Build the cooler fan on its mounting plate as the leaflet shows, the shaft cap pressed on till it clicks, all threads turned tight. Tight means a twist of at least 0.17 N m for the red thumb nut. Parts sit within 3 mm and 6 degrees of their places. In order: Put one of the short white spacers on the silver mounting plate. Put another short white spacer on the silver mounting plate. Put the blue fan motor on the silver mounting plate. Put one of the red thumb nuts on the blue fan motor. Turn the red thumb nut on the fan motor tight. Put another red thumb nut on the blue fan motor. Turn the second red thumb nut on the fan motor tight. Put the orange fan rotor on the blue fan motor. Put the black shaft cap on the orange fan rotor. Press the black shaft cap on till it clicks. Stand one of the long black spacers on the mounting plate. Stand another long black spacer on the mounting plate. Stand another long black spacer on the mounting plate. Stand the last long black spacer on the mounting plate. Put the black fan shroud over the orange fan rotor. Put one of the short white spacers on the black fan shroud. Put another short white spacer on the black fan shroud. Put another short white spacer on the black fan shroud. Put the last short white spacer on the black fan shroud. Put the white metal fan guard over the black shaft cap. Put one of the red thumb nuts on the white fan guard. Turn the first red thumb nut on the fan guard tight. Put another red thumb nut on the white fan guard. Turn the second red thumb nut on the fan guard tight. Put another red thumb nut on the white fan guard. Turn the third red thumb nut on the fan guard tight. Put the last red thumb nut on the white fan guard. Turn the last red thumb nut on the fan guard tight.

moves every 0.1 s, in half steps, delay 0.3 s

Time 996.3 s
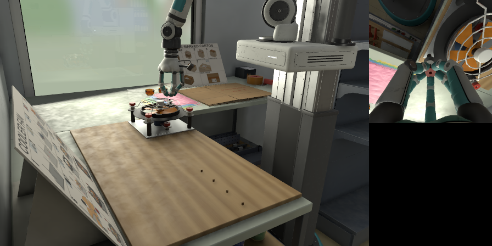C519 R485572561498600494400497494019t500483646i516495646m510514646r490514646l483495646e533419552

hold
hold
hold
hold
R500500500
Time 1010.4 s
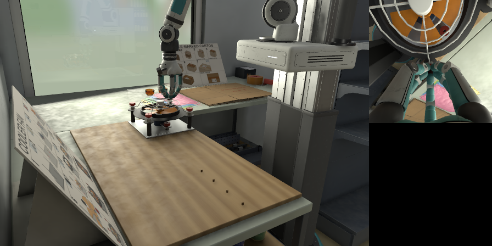C519 R485573561500600501494499600013t500485647i513496647m508511647r491512647l486496647e531420550

R504510499500610500500t500501499r501500500
R504508499500610500500t500501500m499502500
R502508499500610500500i499500500l501498500
R502508499500608500500
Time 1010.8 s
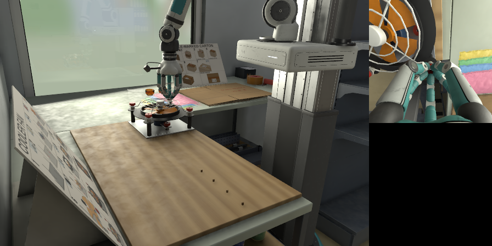C519 R485573561500600500559500581013t500485647i514496647m508511647r491512647l486497647e531420551

R502508499500576500500m499503501
hold
R502508499500508500500r500499501l500499501
Rr499499501
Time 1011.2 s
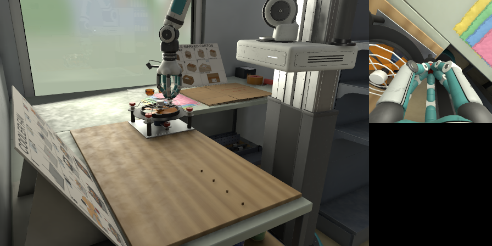C519 R485573561500600500600500508013t500486647i514496647m508512646r492512646l487496646e531420551

Ri498500499
Rm500501500
R502500499m500499500r498499500
R502492499500498500500t500501499l499499501
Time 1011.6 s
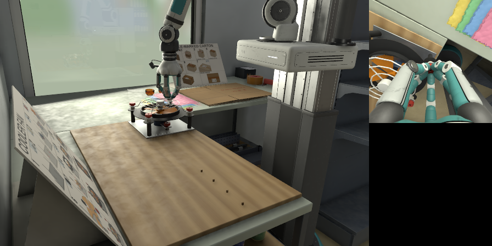C519 R485573561500600500600500501013t500485647i514496647m508513647r493512647l487496646e531420551

R502490499500466500500m500498500
R502492501500424500500l500501500
R502496501500400500500i501500500
R502498501498394501500t500499501r501500500
R502498499498392501500
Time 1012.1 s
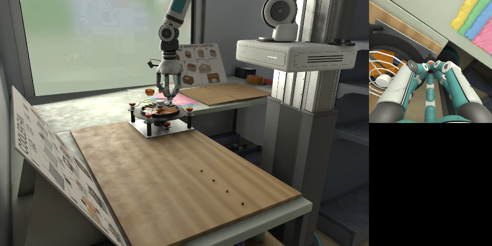C519 R485572561500600500598500519012t500486646i513496646m508512647r491511647l487495647e532419550

R502498499500392500500
R502500499500392500500
R502500501500392500500
R501498502500392500500
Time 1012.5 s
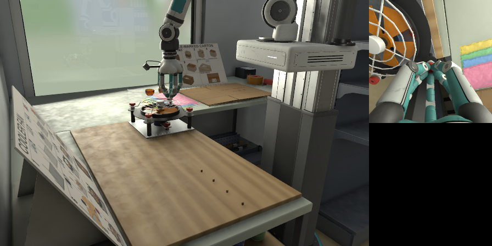C519 R485572561500600500548500588012t500485647i514496646m508512647r492511647l487496647e532419550

R502498501498392501500
R502498499498394501500
R502500501500394500500
R502498501500392500500
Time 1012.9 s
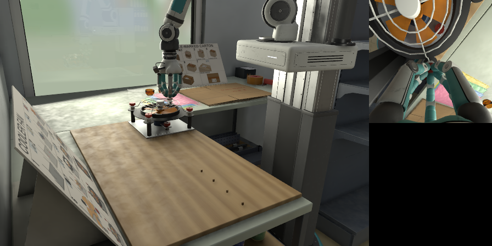C519 R485572561500600500471500596012t500485647i514496646m508512647r492511647l487496647e532419550

R502498499500392500500
R502498499500392500500
R502500499500392500500
R501500502500392500500
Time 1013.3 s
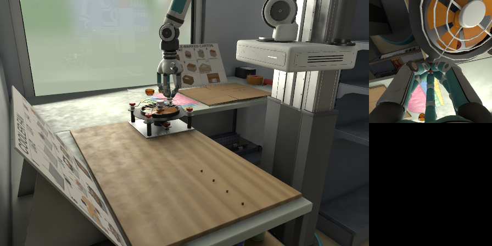C519 R485572561500600500412500547012t500485647i514496646m508512647r492511647l487496647e532419550

R501498502500394500500
R502498501500394500500
R502498499500392500500
R502498499500392500500
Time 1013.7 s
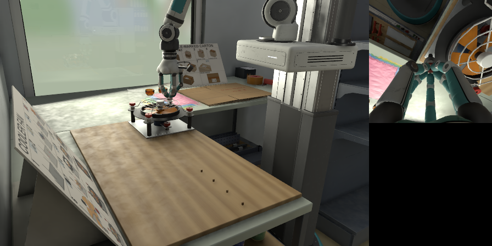C519 R485572561500600500405500470012t500485647i514496646m508512647r492511647l487496647e532419550

R502498499500392500500
R502500501500392500500
R502500501500392500500
R502498501500394500500
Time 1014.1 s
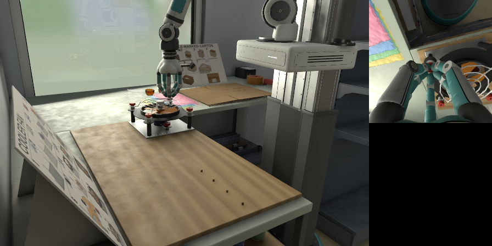C519 R485572561500600500446500416012t500485647i514496646m508512647r492511647l487496647e532419550

R502498499500394500500
R502498499500392500500
R502498499500392500500
R502498501500392500500
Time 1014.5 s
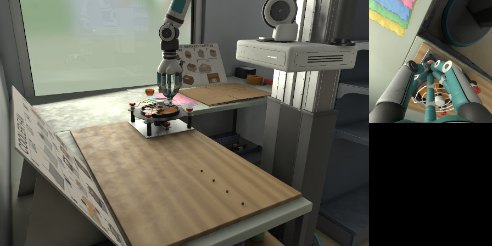C519 R485572561500600500531500405012t500485647i514496646m508512647r492511647l487496647e532419550

R502504501500412500500
R502514501500454500500
R502516499500506500500
R502510499498560501500
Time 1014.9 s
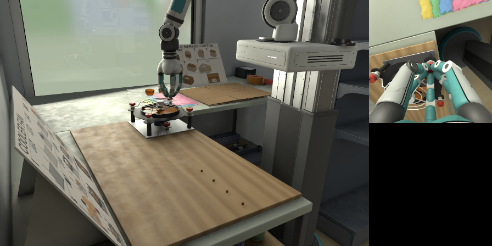C519 R485572561500600501584500446012t500485647i514496646m508512647r492511647l487496647e532419550

R502510501500596500500
R502510501500608500500m499501500r499501500l499500500
R502510499500610500500
R502510501500612500500t500501499
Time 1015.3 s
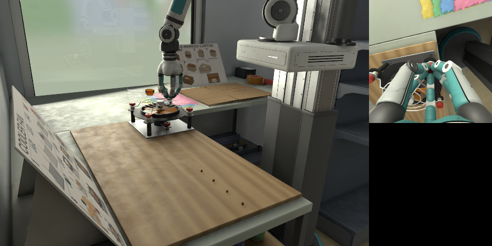C519 R485573561500600500567500426012t500485647i514496646m509511647r492511647l487496647e531420551

R502510501500610500500m499502500
R502508499500610500500i500500501
R502508499500610500500l500499501
R502508499500610500500m498502501
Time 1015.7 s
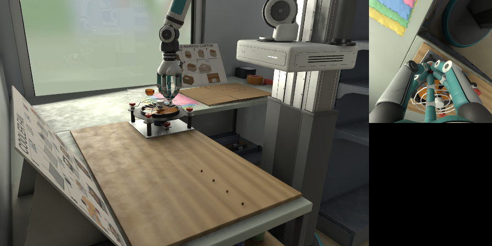C519 R485573561500600500495500400012t500486646i514496646m509511646r492512646l486496646e531420551

R502508499500610500500i500500501r499500501
R502508499500610500500m500500501
R504508499500612500500t500500501l500498501
R504510501500612500500m501499500
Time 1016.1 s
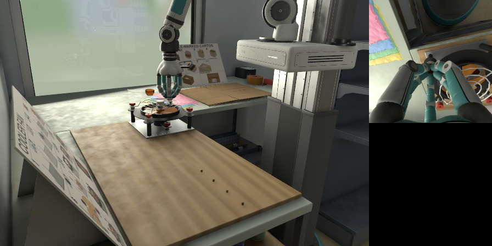C519 R485573561500600500426500433013t500486646i513495646m508513647r491512647l487497646e531420551

R504510501498610501500r501500499
R502510499498610501500l500497500
R502510499500610500500t500499500m501499499r501499499
R502510499500610500500i501501500
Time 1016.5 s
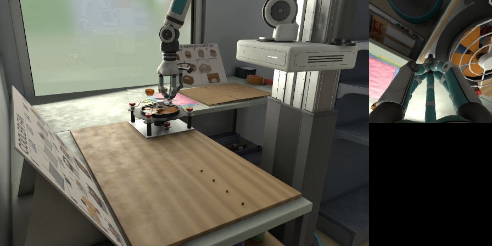C519 R485573561499600500400499507012t500487647i513495647m508512647r491512647l486497647e531420551

R502508499500610500500
R502508499500610500500t500498501i501501501
R502508499498610501500i501501501r499500501
R504508499498610501500m500500501
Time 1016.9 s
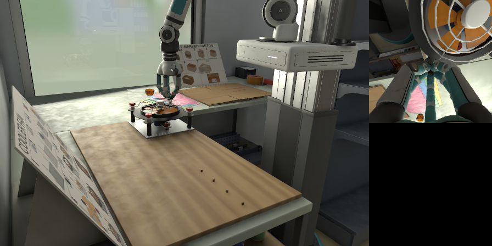C519 R485573561500600501435499576012t500487646i513495646m509511646r492511646l486496646e531420551

R504508499500610500500i502501501
R504508499500610500500l500498501
R504508499500610500500t500498501
R502508499500612500500
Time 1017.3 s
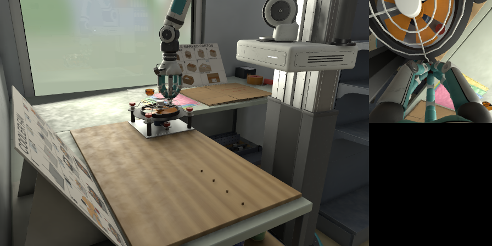C519 R485573561500600500508500600012t500486646i513496646m509511646r492511646l486495646e531420551

R502508499500612500500t500498501m499501500
R502508499500610500500
R502508499500610500500i502500501
R502508499500602500500l500499501
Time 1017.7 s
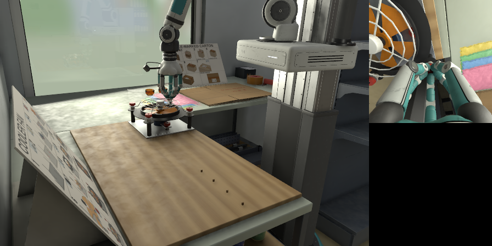C519 R485573561500600500570500571012t500486646i513496647m509511647r492511647l487495647e531420551

R502508499500566500500l500500501
Rr498500500
R502508499500506500500
Rl499500500
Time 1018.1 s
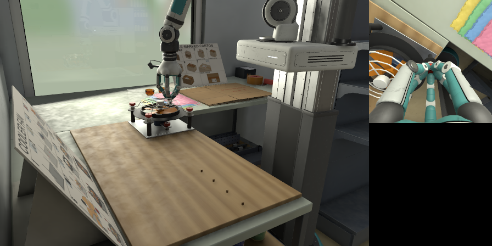C519 R485573561500600500600500504013t500485647i513496647m509511647r492512647l487495647e531420551

Rt500501500i502499501
R502498499
R502490499500496500500
R502488499500460500500i501499500
R502492501498418501500i499500499r501500500
R502496501498398501500
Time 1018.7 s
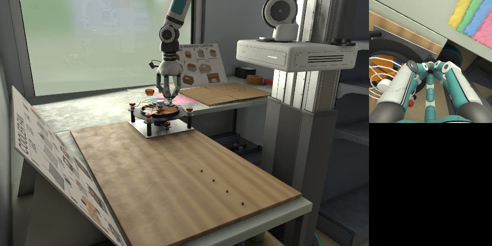C519 R485573561500600501600500502013t500486647i515496647m508512647r491511646l487495647e532420550

R502498501500396500500
R502500499500396500500
R502500499500394500500
R502498501500394500500m500499500
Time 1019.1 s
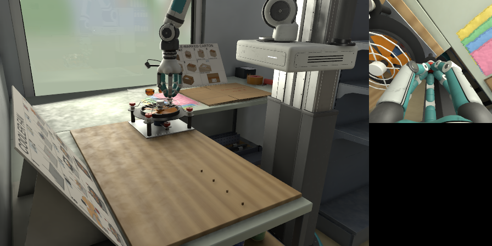C519 R485572561500600500582500557013t500486647i514496647m508512647r491511646l486495647e532419550

R502498501500394500500
R502498501500396500500
R502500499500396500500
R502498499500394500500
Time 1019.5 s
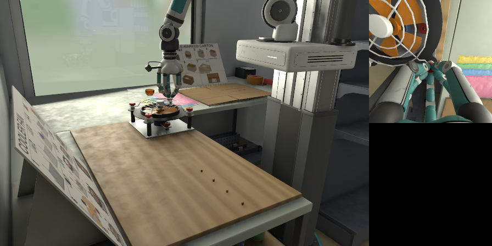C519 R485572561500600500528500596012t500486647i514496647m508512647r491511646l486495647e532419550

R502498499500394500500
R501498502500394500500
R501500502500396500500
R502500501500396500500
